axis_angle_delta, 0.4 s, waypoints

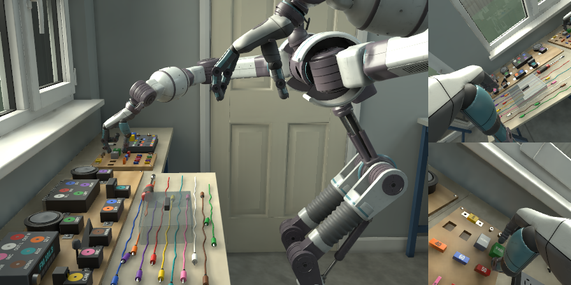R 845 -113 45, -1 0 -100, 100 6 0, 21, tips 21 29 153, 22 87 155, 9 54 92. L 362 582 369, 0 0 -100, -100 0 0, 119, tips 22 14 152, 30 -130 154, 6 -130 154. Base. Camera 445 1503 487, 0 -97 -25, -100 0 0

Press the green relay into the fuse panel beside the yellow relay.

right position: 0.0 0.0 0.0; rotation: 0.24 -0.95 -0.19 0.2; gripper: 1.8; thumb: 0.0 0.3 0.0; index: 0.0 -0.4 0.0; middle: 0.0 0.0 0.0
left position: 0.0 0.0 0.0
base: 0.0 0.0 0.0
